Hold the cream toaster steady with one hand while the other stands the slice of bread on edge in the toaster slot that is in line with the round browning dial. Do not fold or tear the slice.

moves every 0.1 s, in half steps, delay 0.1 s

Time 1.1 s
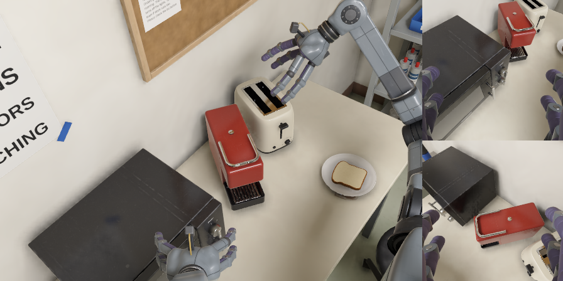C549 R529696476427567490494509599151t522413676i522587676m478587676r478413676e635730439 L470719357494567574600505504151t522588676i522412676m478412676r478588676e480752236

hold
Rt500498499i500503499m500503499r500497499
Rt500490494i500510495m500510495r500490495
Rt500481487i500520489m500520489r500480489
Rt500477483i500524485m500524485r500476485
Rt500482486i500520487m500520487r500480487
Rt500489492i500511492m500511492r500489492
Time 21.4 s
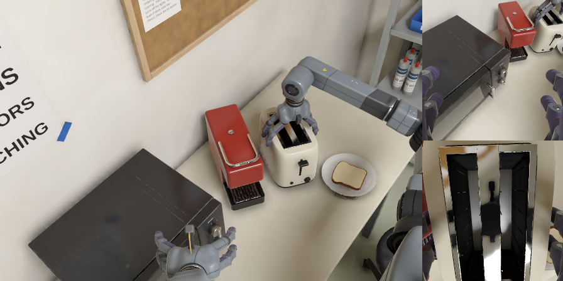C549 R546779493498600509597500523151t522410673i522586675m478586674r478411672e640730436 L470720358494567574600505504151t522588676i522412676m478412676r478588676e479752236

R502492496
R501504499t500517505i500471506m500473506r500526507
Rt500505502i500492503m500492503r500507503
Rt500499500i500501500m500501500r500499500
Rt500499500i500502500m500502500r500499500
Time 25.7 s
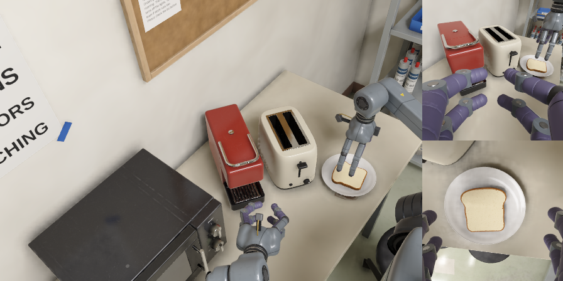C549 R603795477499600498554503584151t522409674i522590675m478590675r478409674e670747397 L516753396521543588597500477021t522524676i522483675m478483675r478517675e503779247

R503526497500498500500 L511510509504502499500t500499500i500499500m500499500r500501500
R501512499 L506504503t500497500i500503499m500503499r500497499
hold
Lt500499501i500496501m500496501r500504501
R500498500
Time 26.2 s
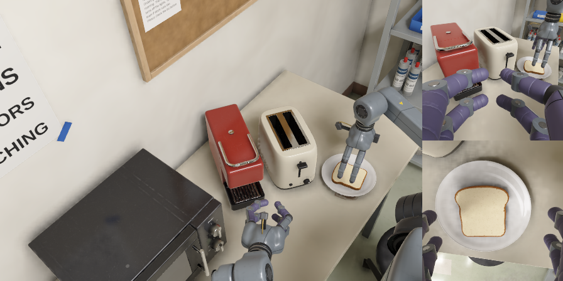C549 R604802476499600498552503586151t522409674i522590675m478590675r478409674e670751395 L519756399523541589597500475015t522519675i522485674m478485674r478515674e505780247

hold
Li500498501m500498501
R500504500r500501500
R500512500
R500524500
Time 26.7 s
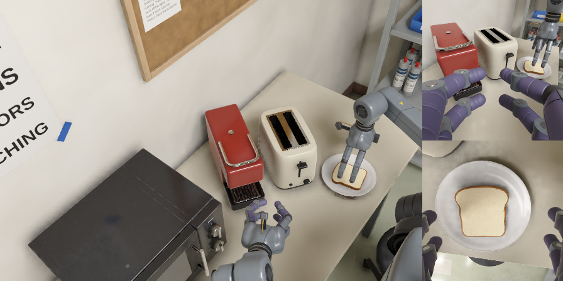C549 R604802476499600498552503586151t522409674i522590675m478590675r478409674e670751395 L519756399523541589597500475020t522519676i522480676m478480676r478520676e505780247

R499538501
R500542503
R500540500
R500534500503500500500
R500526500
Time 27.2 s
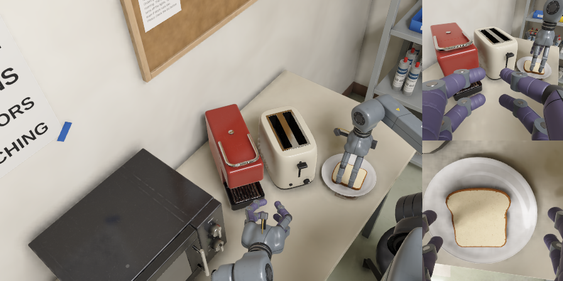C549 R604812476499600497552503586151t522409674i522590675m478590675r478410674e669752394 L519756399523541589597500475020t522519676i522480676m478480676r478520676e505780247

R500518500e495510494
R500510500
R499506499499500501500t500505502i500495501m500495502r500503502
R499504496
R500504497499500501500t500505501i500494501m500495501r500504501
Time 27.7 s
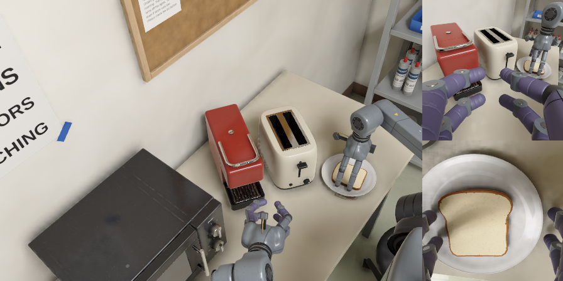C549 R604816476498600498552503586151t522410675i522589675m478590675r478411675e669753393 L519756399523541589597500475020t522519676i522480676m478480676r478520676e505780247

R501502501t500503500m500496500r500505500
R501502504i500496500m500496500r500505500
R501502504501500499500t500504500m500496500r500504500
R504500504t500503501i500495501m500495501r500504501
R504498504t500502500i500498500m500498500r500503500
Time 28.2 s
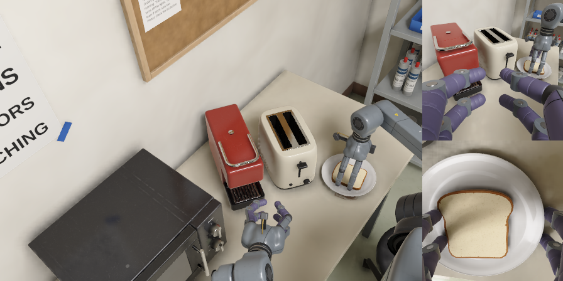C549 R604817477498600497552503586146t522417676i522581676m478582676r478418676e668753393 L519756399523541589597500475020t522519676i522480676m478480676r478520676e505780247

R504500504t500503500i500496500m500496500r500504500
R501500504t500504499
R503500506t500504500i500497500m500497500r500504500
R503500506t500504500i500496499m500496499r500504499
R504498504t500504501r500504500
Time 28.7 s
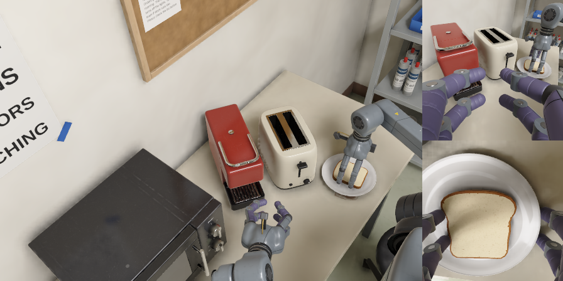C549 R605817478498600498552503586135t522422676i522576676m478576676r478423676e668753393 L519756399523541589597500475020t522519676i522480676m478480676r478520676e505780247

R503498503t500504500i500496500m500501500r500505500
R503500503t500504500i500501500r500506500
R503500506
R503500506t500503500r500505500
R503500506t500503500r500504500
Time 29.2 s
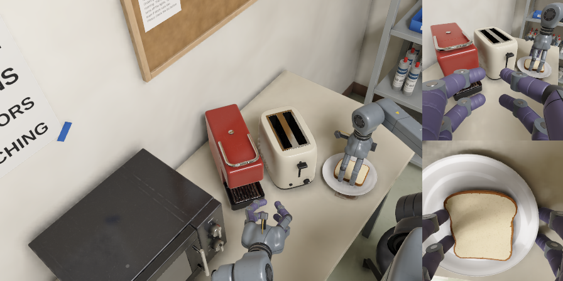C549 R606817479498600498552503586128t522427676i522574676m478576676r478430676e668753394 L519756399523541589597500475020t522519676i522480676m478480676r478520676e505780247

R503500503t500505500i500498500r500502500
R503498503t500502501i500492501m500494501r500507501
R504498504t500502501i500491501m500492501r500508501
R503500506i500492502
R501500504t500503500i500494501m500495500r500505500
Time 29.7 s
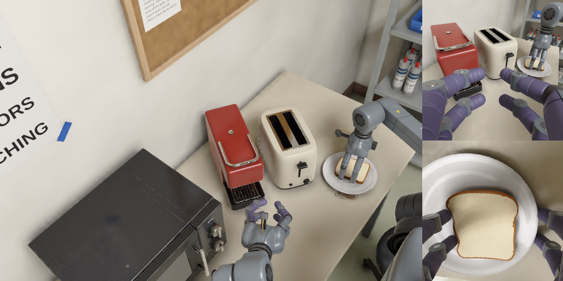C549 R607817481498600498552503586120t522431676i522571676m478572677r478436676e668753395 L519756399523541589597500475020t522519676i522480676m478480676r478520676e505780247

R503500503t500503500i500495500m500496500r500504500
R504500504t500503500r500504500
R504500504t500504500i500495500m500496500r500505500
Rt500504500i500495500m500496500r500505500
Rt500504500i500495500m500495500r500505500
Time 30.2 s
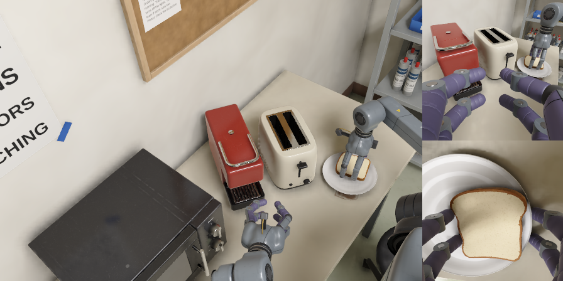C549 R608817482498600498552503586109t522435677i522563677m478566677r478443676e668752395 L519756399523541589597500475020t522519676i522480676m478480676r478520676e505780247

R500498500t500504500i500495500m500495500r500505500
Rt500504500i500495500m500496500r500504500
Rt500504500i500495500m500496500r500504500
Rt500504500i500494500m500496500r500504500
Rt500504499m500496499r500505499
